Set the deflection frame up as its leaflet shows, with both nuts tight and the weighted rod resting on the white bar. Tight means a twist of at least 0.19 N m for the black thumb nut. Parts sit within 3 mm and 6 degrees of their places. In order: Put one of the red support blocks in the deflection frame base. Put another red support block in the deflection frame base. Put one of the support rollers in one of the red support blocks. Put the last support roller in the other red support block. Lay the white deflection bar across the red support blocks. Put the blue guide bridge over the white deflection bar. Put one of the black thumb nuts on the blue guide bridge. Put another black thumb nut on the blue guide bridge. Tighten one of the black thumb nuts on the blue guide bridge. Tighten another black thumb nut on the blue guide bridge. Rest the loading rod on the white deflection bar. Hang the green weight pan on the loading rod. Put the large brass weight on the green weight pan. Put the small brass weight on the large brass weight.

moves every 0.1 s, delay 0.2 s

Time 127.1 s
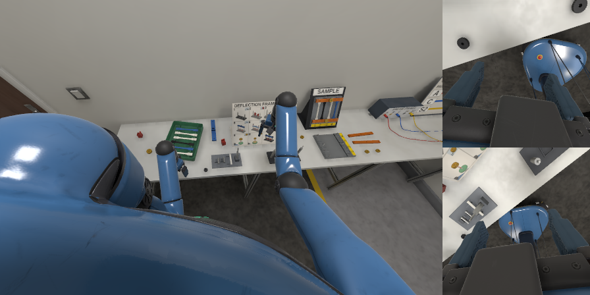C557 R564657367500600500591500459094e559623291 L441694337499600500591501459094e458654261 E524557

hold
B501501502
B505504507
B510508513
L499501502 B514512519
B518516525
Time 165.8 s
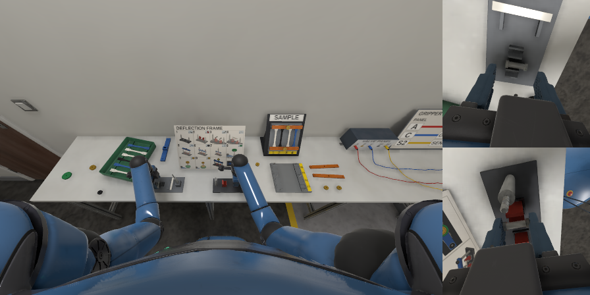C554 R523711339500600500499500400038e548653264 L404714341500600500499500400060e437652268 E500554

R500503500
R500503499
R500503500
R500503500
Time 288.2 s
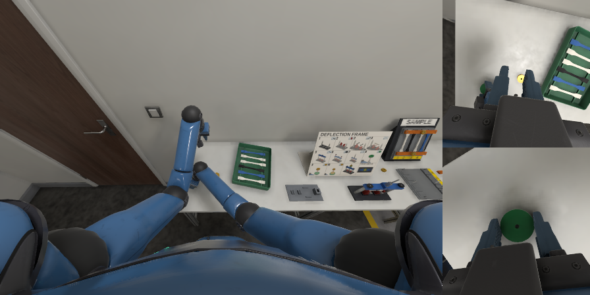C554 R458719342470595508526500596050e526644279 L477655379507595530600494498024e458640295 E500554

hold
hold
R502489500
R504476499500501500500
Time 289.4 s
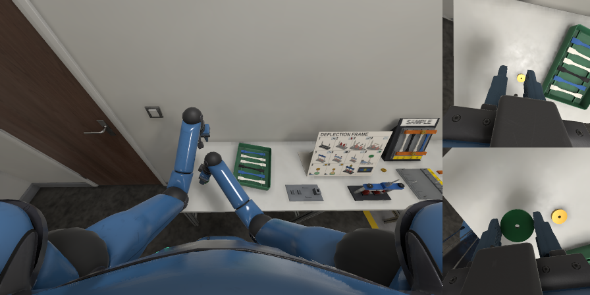C554 R486695338476597506548506588050e540651268 L480662376506596527600494498050e458642292 E500554

R553500492496513496500 L514544482492499502500
R553501492496513495500 L515545481493500502500
R554501492496513495500 L515547480493500501500
R553501492496513496500 L514547481493500501500
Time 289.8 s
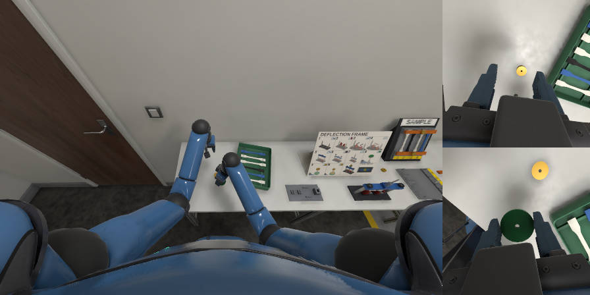C554 R509695334483598505564507576050e548654260 L486681368503599516600497499056e460645287 E500554

R553501492497513496500 L514547481492500501500
R553501492497513495500 L513545483493499501500
R553501492497513495500 L512542485494499501500
R554501492498513495500 L510538487495500501500
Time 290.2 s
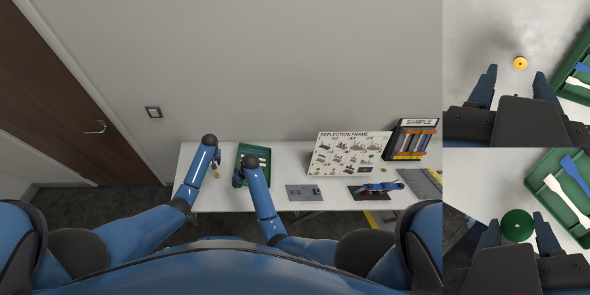C554 R533695331490599503579507561050e553655253 L492703360501600504600499500056e461646284 E500554

R554500492498513496500 L507529492497500501500
R553500492498513496500 L503521496
R549501492498512495500 L501511499
R542501493498511495500
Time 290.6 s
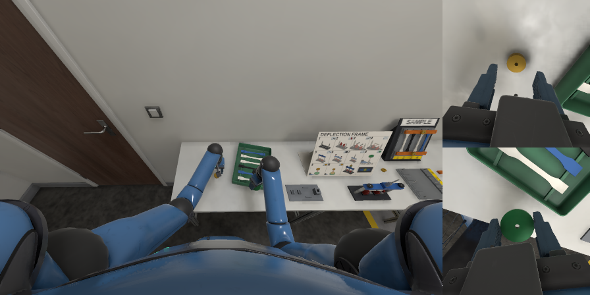C554 R553695327494600501588504547050e555655249 L494714357500600500600500500056e463645284 E500554

R533500495499508496500
R523500497500505498500
R513501498500503499500
hold
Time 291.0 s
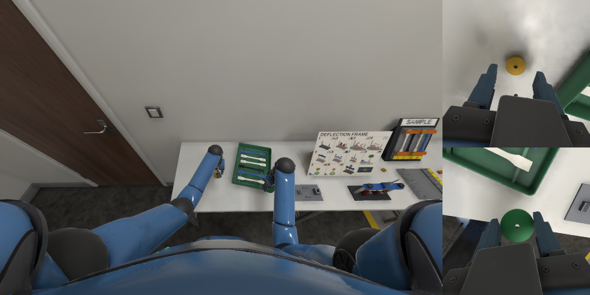C554 R569695325499600500594501534050e555655248 L494715357500600500600500500056e463645284 E500554

hold
hold
L499506499
L499513499
L500516499
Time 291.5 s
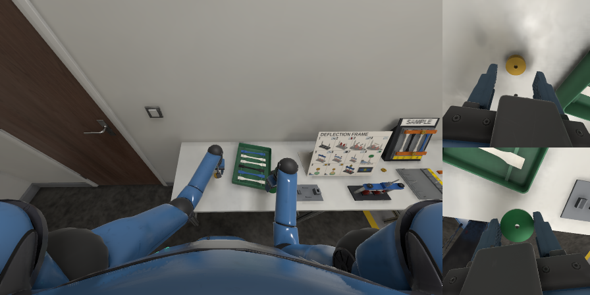C554 R569695325500600500594500534050e555655248 L494715357500600501600500500056e463645284 E500554

L500516500
L500514500
L500510500
hold
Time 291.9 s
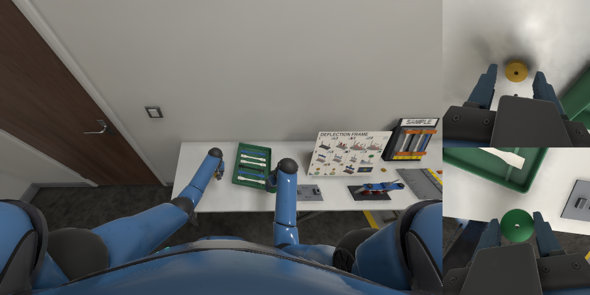C554 R569695325500600500594500534050e555655248 L494723357500600500600500500056e464644286 E500554

hold
L500499500500500500460
L500500499499500500460
L500500500500500500460
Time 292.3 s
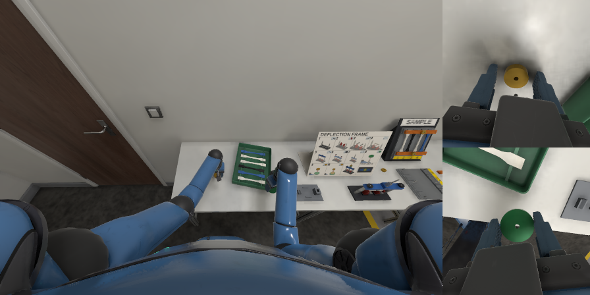C554 R569695325500600500594500534050e555655248 L494724357500600500600500500056e464644286 E500554

hold
L500500500500500500460
L500499500500500500465
hold
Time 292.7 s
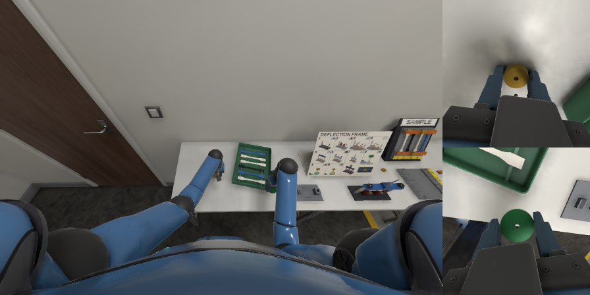C554 R569695325500600500594500534050e555655248 L494724357500600500600500500035e464644286 E500554

L500495500
L500491499
L500489499
L500488500
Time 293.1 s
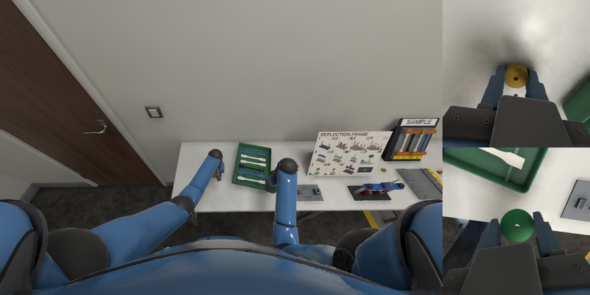C554 R569695325500600500594500534050e555655248 L494722357500600500600500500034e464644285 E500554

L500492500
hold
hold
R495494498502501500500 L509493501
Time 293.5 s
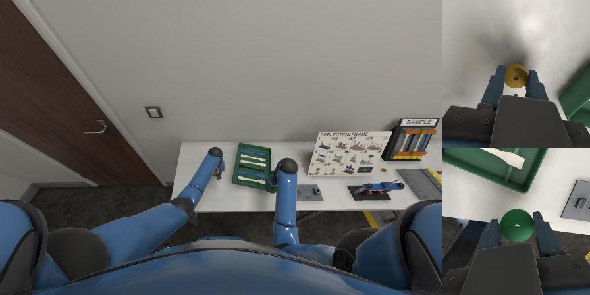C554 R569695325500600500594500534050e555655248 L494719357500600500600500500034e464645285 E500554

R490488496504501501500 L520485502
R486484494505501502500 L529478504
R485482493505501502500 L535474505
R488485493504502502500 L537473504
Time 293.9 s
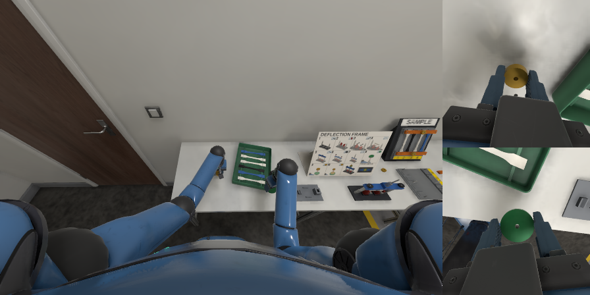C554 R565691323498600505594500533050e555655244 L502714358500600500600500500034e467643287 E500554

R491489495503501501500 L534475504
R495495498502500501500 L526481504
R498498500 L518486503
L510493501
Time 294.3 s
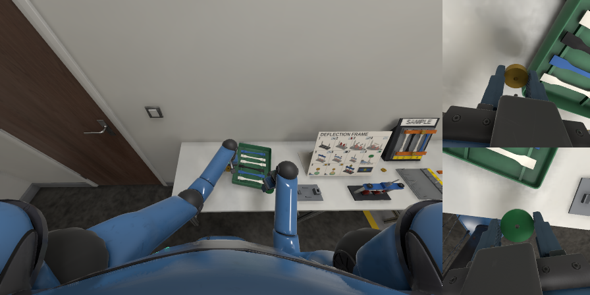C554 R561686321497599511595500532050e554655241 L516703360499600500600501500034e475638292 E500554

L503498500
hold
hold
hold
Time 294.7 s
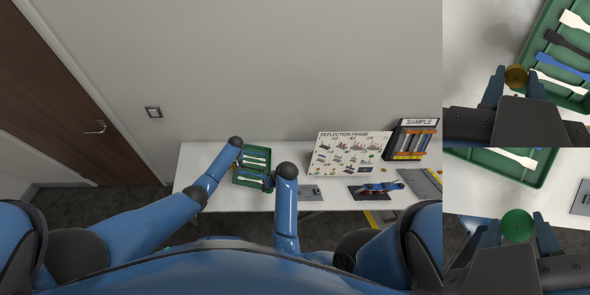C554 R561686321496599511595500532050e554655241 L519702360500600500600500500034e477636293 E500554

B500498500
B500494500
B499490500
B499486500
B499482500
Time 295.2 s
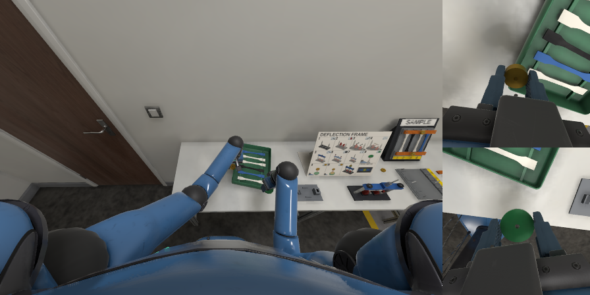C554 R561686321497599511595500532050e556655240 L519702360500600500600500500034e478636293 E500554

B498478500
B498474501
B498470501
B498467500
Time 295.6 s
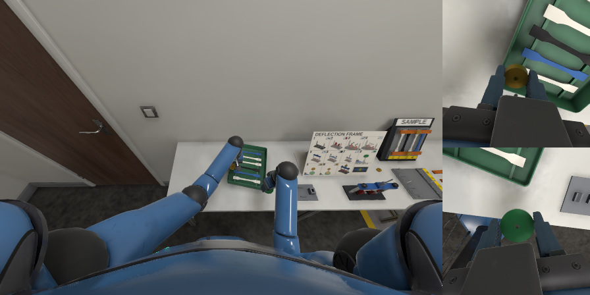C554 R561686321497599511595500532050e555655241 L519702360500600500600500500034e477636293 E500554

B497464500
B497461501
B497458501
B497456501
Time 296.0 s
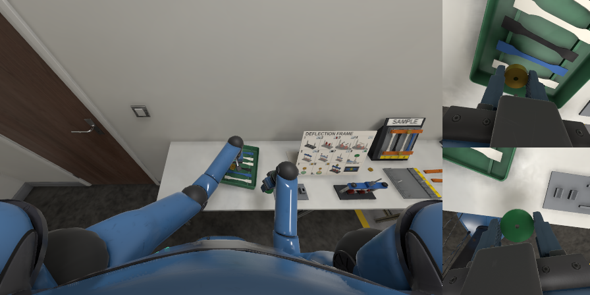C554 R561686321497599511595500532050e555655241 L519702360500600500600500500034e477636293 E500554

B497453501
B497451500
B497449500
B496447501
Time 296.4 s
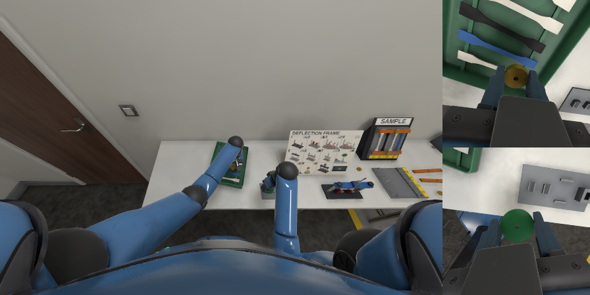C554 R561686321497599511595500532050e555655241 L519702360500600500600500500034e477636293 E500554

B496445501
B496445501
B496444501
B496444501
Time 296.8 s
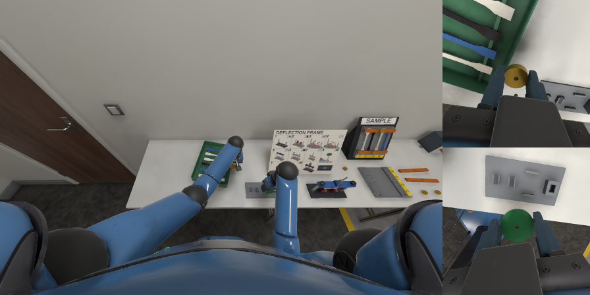C554 R561686321497599511595500532050e557655240 L519702360500600500600500500034e480636292 E500554

B496443500
B496444500
B496444501
B497445501
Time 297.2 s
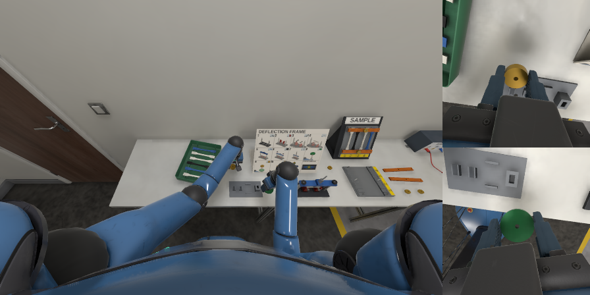C554 R561686321496599511595500532050e554655241 L519702360500600500600500500034e476636293 E500554

B497446501
B496447501
B496449501
B497451500
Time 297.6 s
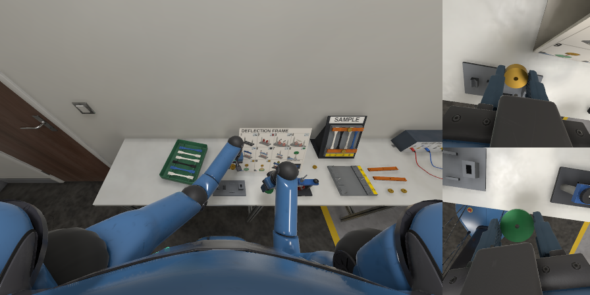C554 R561686321496599511595500532050e554655241 L519702360500600500600500500034e476636293 E500554

B497453500
L499499500 B496455501
B497458501
B498461500
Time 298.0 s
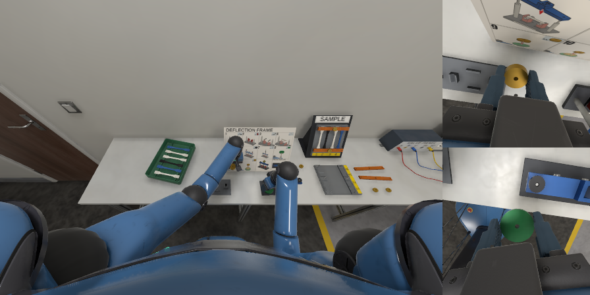C554 R561686321496599511595500532050e554655241 L519702360500600500600500500034e476636293 E500554

B498464500
B497467501
B498470501
B498474500
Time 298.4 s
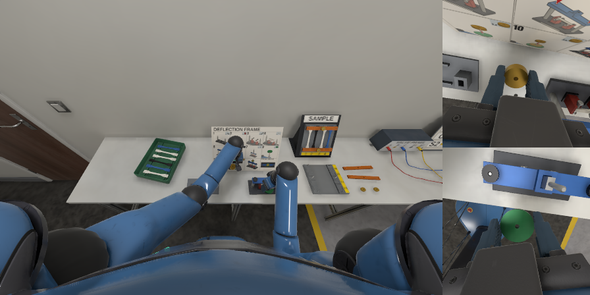C554 R561686321496599511595500532050e554655240 L519702360500600500600500500034e476636293 E500554

B498478500
B499482500
B499486500
B499490500
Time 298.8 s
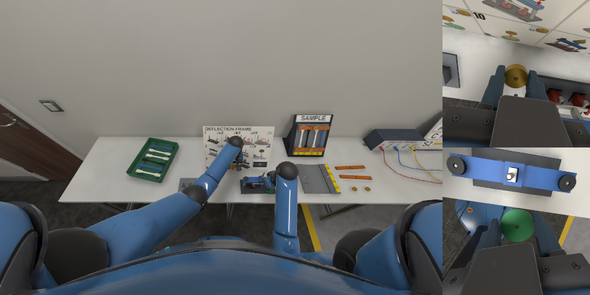C554 R561686321496599511595500532050e554655241 L519702360500600500600500500034e477636293 E500554

B500494501
hold
hold
R499498500
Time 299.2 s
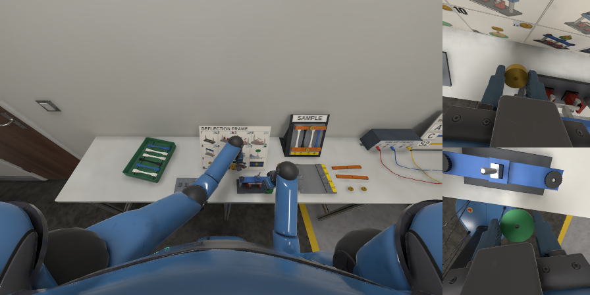C554 R561686321496599511595500532050e554655241 L519702360500600500600500500034e476636293 E500554

R500493501504500500500
R501487503508500500500
R499479506512501500500
R496471511514501500500
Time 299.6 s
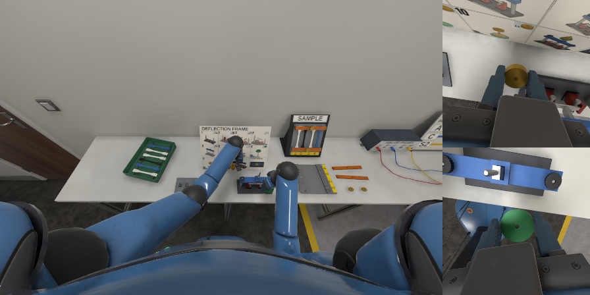C554 R561684322497599515595499532050e554655239 L519702360500600500600500500034e477636293 E500554

R490468521513502501500
R484470530510502503500
R481478534504502504500
R482489533499502504500
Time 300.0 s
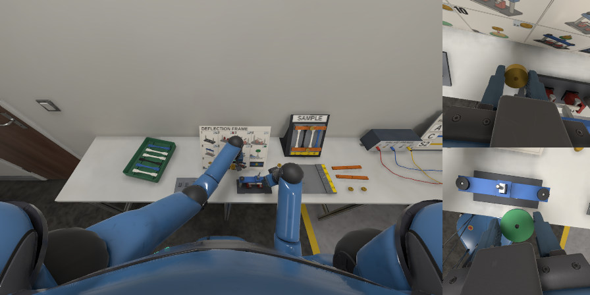C554 R557670331496594535596494528050e554655242 L519701361500600500600500500034e476636293 E500554

R487499525496502503500
R492504514495501502500
R496503505
hold
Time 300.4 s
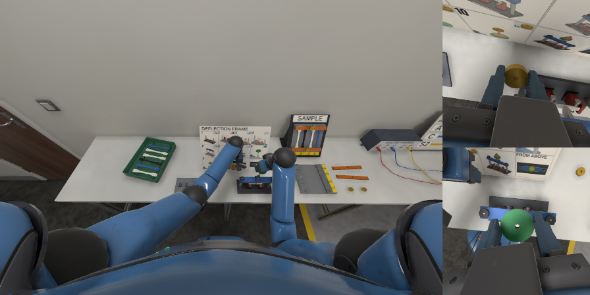C554 R551668341493595531597499525050e555655256 L519702360500600500600500500034e477636292 E500554

hold
R500500499
hold
R500502499
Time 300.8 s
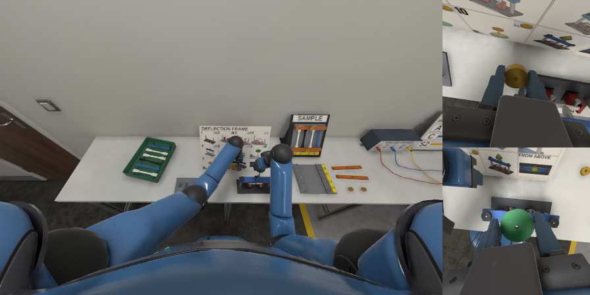C554 R551668343492595530597500526050e555655257 L519701360500600500600500500034e476636293 E500554

R501503497
R501503496
R501502496
R500503497
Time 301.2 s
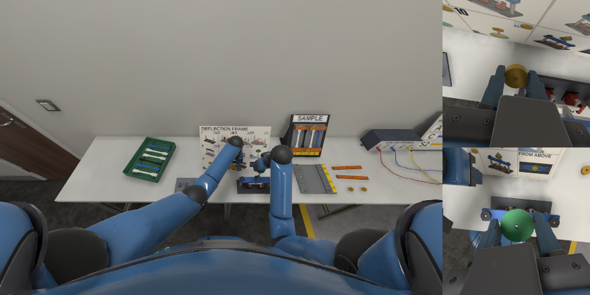C554 R551670341492595530597500526050e555655255 L519702360500600500600500500034e476636292 E500554

R500503497
R501503496
R501503497
R501503497
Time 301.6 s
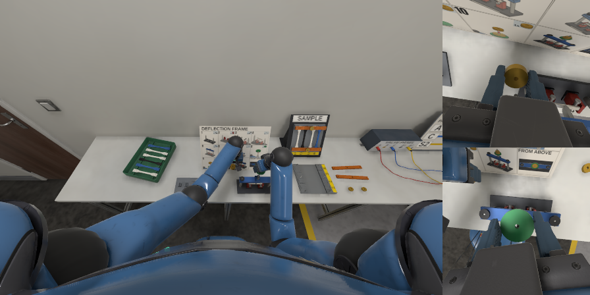C554 R551671340492595530597500526050e555655253 L519702360500600500600500500034e476636293 E500554

R501503497
R500503498
R500504499
R500504499
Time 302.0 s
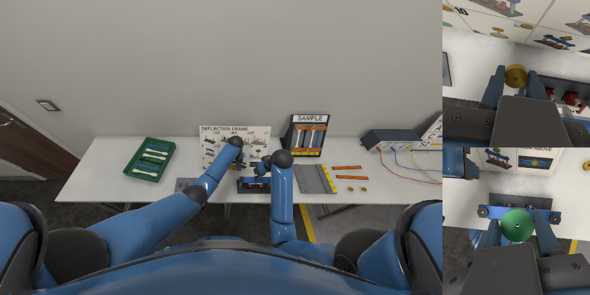C554 R552673339492595530597500526050e555655251 L519702360500600500600500500034e476636293 E500554

R500503499
R500503500
R500504500
R500504500
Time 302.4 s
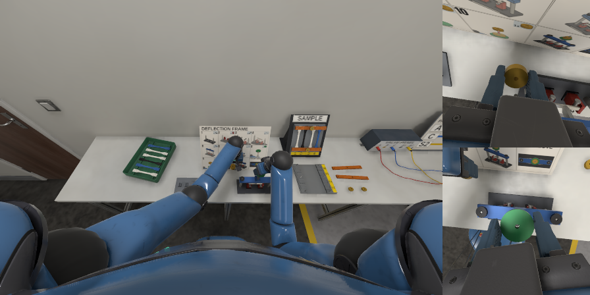C554 R552675339492595530597500526050e555655250 L519702360500600500600500500034e476636293 E500554

R500504500
R500504499
R500505499
R500505500
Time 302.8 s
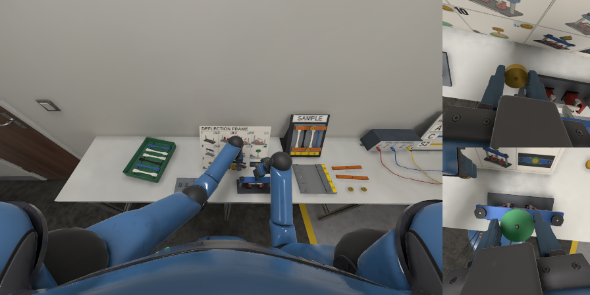C554 R552677339492595530597500526050e555655249 L519702360500600500600500500034e476636293 E500554

R500505500
R500504499
R500504499
R500505500
